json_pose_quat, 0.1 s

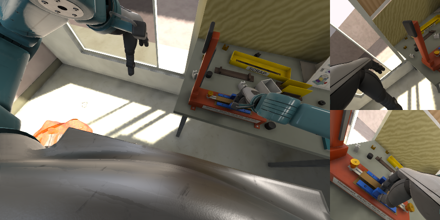R 443 -231 878, 4 3 -100, 99 -14 3, 6, tips 15 35 124, 23 56 126, 8 56 125. L 387 158 1107, 0 0 -100, -100 0 0, 96, tips 15 12 123, 21 -106 124, 4 -106 125. Base. Camera 122 15 1359, 42 10 -90, 24 -97 0
{"right": {"position": [0.443, -0.231, 0.878], "rotation": [0.001, 0.754, 0.656, 0.023], "gripper": 0.006, "thumb": [0.015, 0.035, 0.124], "index": [0.023, 0.056, 0.126], "middle": [0.008, 0.056, 0.125]}, "left": {"position": [0.387, 0.158, 1.107], "rotation": [0.000, 0.707, -0.707, 0.000], "gripper": 0.096, "thumb": [0.015, 0.012, 0.123], "index": [0.021, -0.106, 0.124], "middle": [0.004, -0.106, 0.125]}, "base": [0.000, 0.000, 0.000]}

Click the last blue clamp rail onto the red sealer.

{"right": {"position": [0.443, -0.232, 0.878], "rotation": [0.002, 0.754, 0.656, 0.024], "gripper": 0.000, "thumb": [0.015, 0.034, 0.124], "index": [0.023, 0.057, 0.126], "middle": [0.008, 0.057, 0.125]}}
